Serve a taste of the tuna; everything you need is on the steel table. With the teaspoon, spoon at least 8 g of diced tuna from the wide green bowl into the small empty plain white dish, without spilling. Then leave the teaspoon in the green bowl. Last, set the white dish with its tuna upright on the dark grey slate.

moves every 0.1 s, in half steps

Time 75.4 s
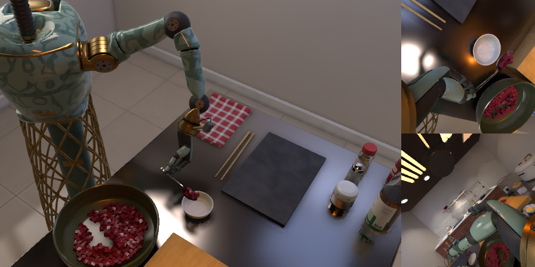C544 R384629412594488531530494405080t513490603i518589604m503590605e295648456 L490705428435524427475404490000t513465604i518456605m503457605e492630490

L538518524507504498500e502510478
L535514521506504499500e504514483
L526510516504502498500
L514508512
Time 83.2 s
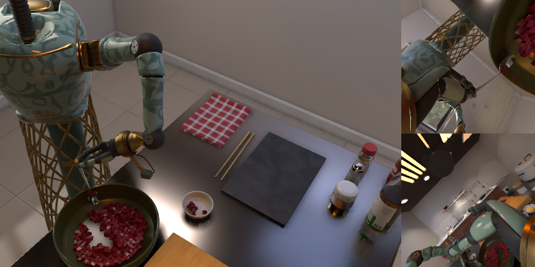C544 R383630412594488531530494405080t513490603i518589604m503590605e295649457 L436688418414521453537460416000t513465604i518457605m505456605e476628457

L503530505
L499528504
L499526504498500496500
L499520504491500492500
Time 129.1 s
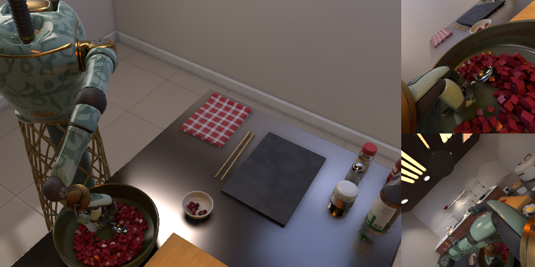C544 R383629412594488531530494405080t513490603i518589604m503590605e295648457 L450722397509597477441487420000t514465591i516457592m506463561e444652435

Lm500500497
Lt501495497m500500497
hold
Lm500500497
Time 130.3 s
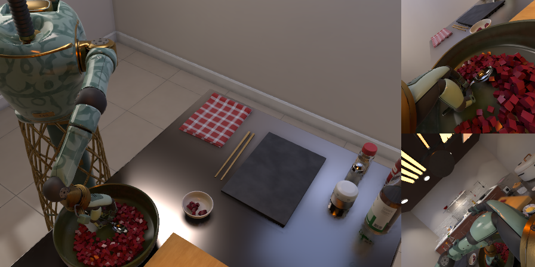C544 R383630412594488531530494405080t513490603i518589604m503590605e295648457 L450722397509597477441487420000t514465591i516457592m506462554e444652435

hold
hold
hold
hold
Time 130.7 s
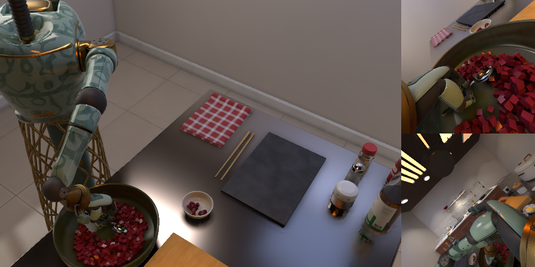C544 R383630412594488531530494405080t513490603i518589604m503590605e295648457 L450722397509597477441487420000t514465591i516457592m506462554e444652435

hold
hold
hold
hold
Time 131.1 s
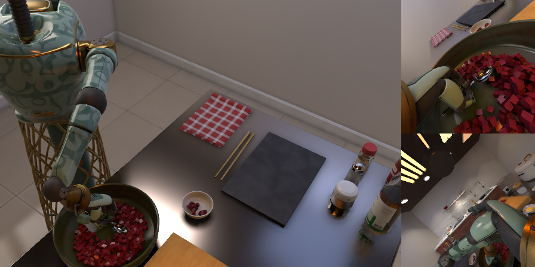C544 R383630412594488531530494405080t513490603i518589604m503590605e295648457 L450722397509597477441487420000t514465591i516457592m506462554e444652435

hold
hold
hold
hold
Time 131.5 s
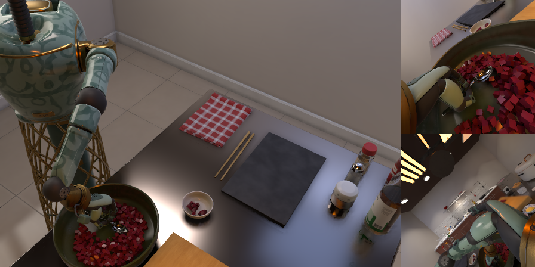C544 R383630412594488531530494405080t513490603i518589604m503590605e295648457 L450722397509597477441487420000t514465591i516457592m506462554e444652435

hold
hold
hold
hold
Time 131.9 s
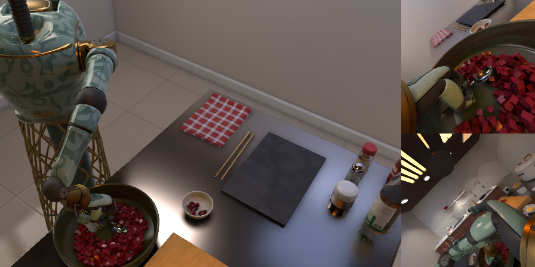C544 R383630412594488531530494405080t513490603i518589604m503590605e295648457 L450722397509597477441487420000t514465591i516457592m506462554e444652435

hold
hold
hold
hold
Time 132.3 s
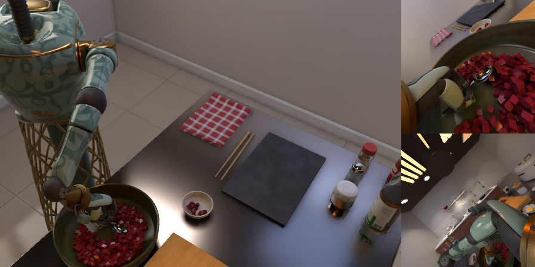C544 R383630412594488531530494405080t513490603i518589604m503590605e295648457 L450722397509597477441487420000t514465591i516457592m506462554e444652435

hold
hold
hold
hold
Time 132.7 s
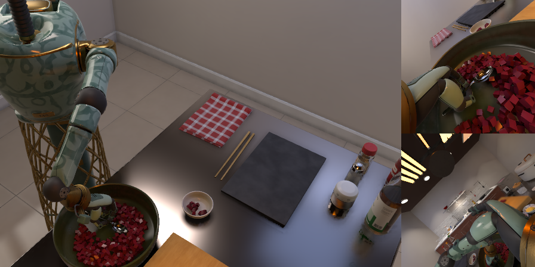C544 R383630412594488531530494405080t513490603i518589604m503590605e295648457 L450722397509597477441487420000t514465591i516457592m506462554e444652435

hold
hold
hold
hold
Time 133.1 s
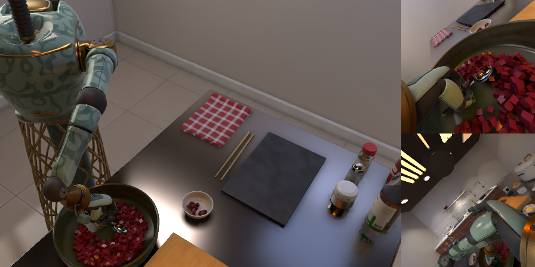C544 R383630412594488531530494405080t513490603i518589604m503590605e295648457 L450722397509597477441487420000t514465591i516457592m506462554e444652435

hold
hold
hold
hold
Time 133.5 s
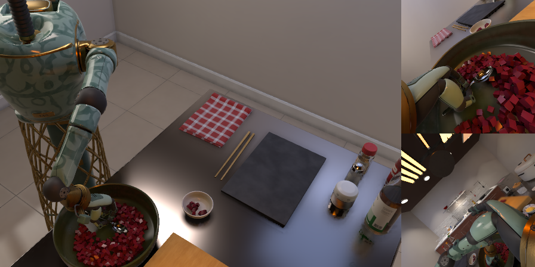C544 R383630412594488531530494405080t513490603i518589604m503590605e295648457 L450722397509597477441487420000t514465591i516457592m506462554e444652435

hold
hold
hold
hold
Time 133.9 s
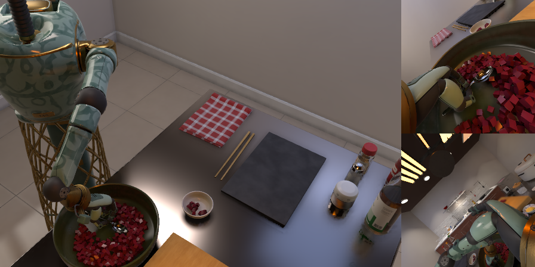C544 R383630412594488531530494405080t513490603i518589604m503590605e295648457 L450722397509597477441487420000t514465591i516457592m506462554e444652435

hold
hold
hold
hold
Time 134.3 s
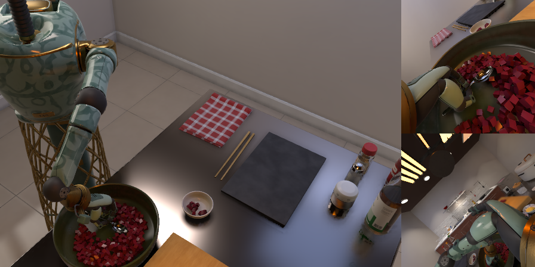C544 R383630412594488531530494405080t513490603i518589604m503590605e295648457 L450722397509597477441487420000t514465591i516457592m506462554e444652435

hold
hold
hold
hold
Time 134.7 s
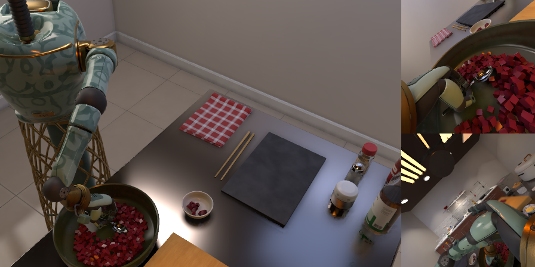C544 R383630412594488531530494405080t513490603i518589604m503590605e295648457 L450722397509597477441487420000t514465591i516457592m506462554e444652435

hold
L502494504
L502486504
L502478507
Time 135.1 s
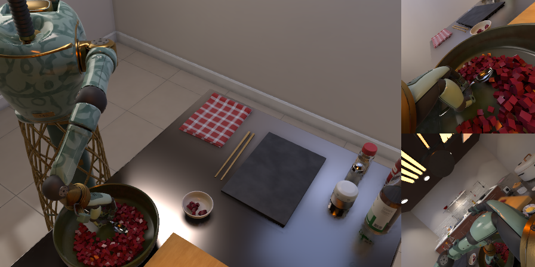C544 R383630412594488531530494405080t513490603i518589604m503590605e295648457 L450720397509597477441487420000t514465591i516457592m506462554e444651435

L502470507
L501458506498500499500
L501450506500500497500
L501448506501500496500
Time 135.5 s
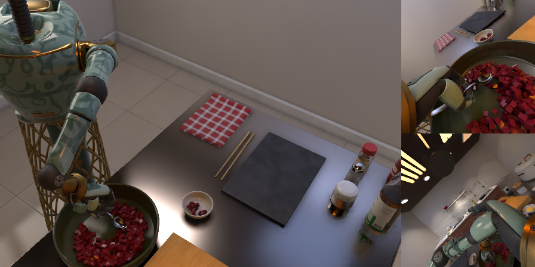C544 R383630412594488531531494405080t513490603i518589604m503590605e295649457 L450711397511597477441487420000t514465591i516457592m506462554e445644436

L503450505i501505498
L509450508500498497500t501496498i501503498m500501501
L520450514501498496500m500501502
L539464519502500494500
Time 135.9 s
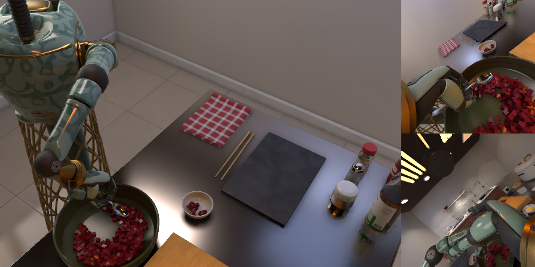C544 R383630412594488531530494405080t513490603i518589604m503590605e295649457 L453700398514596477441490420000t514465591i517457592m506463555e446637438

L556480526504502495500m500500502e525476513
L564490530504502498500
L568496531504502498500
L568500531504502495500
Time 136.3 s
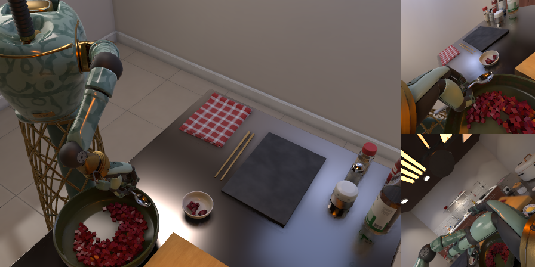C544 R383630412594488531531494405080t513490603i518589604m503590605e295649457 L467698404515597480440493421000t514465591i517457592m506463557e454631442

L568500531504502495500
L568500531504502495500
L568500531504502495500
L567502529504502498500
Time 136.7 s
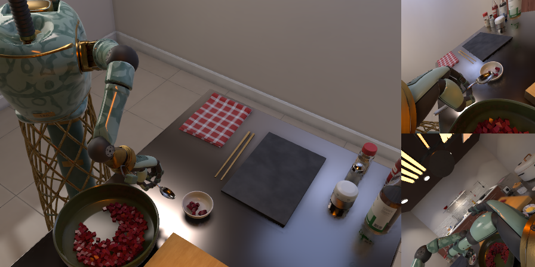C544 R383630412594488531530494405080t513490603i518589604m503590605e295649457 L480698409517597482438497421000t514465591i517457592m506463557e463629447

L562506528504502498500
L556514526506502499500
L553518524504502501500
L547522521504502501500
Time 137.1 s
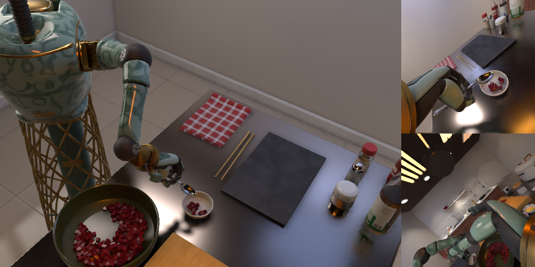C544 R383630412594488531530494405080t513490603i518589604m503590605e295649457 L494702415516598486437499422000t514465591i517457592m506463557e470630450

L541526519504502501500
L537526518503502503500
L531522516503500503500
L522514511503500503500
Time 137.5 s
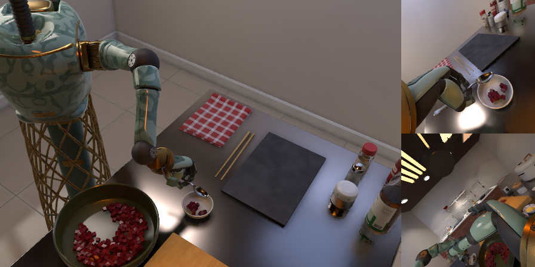C544 R383630412594488531530494405080t513490603i518589604m503590605e295649457 L501706418515598488436500423000t514465591i517457592m506463557e474634451

L512508507
L505504507
hold
hold
hold
